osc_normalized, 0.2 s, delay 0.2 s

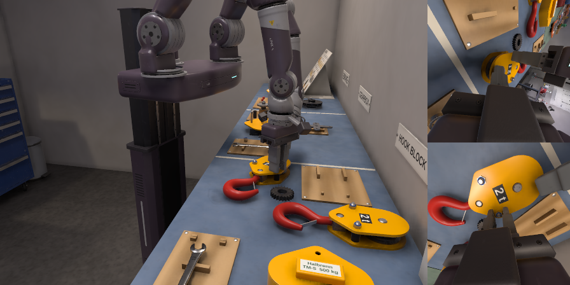R 388 -133 948, 0 -1 -100, 37 93 -1, 20. L 373 -37 953, 15 -76 -63, -19 -65 74, 0. Base. Camera 636 -892 1301, -48 81 -34, 86 50 -2

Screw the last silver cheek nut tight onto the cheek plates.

[0.000, 0.000, 0.000, 0.000, 0.000, 0.000, 1.00, 0.000, 0.000, 0.000, 0.000, 0.000, 0.000, 1.00, 0.000, 0.000, 0.000]
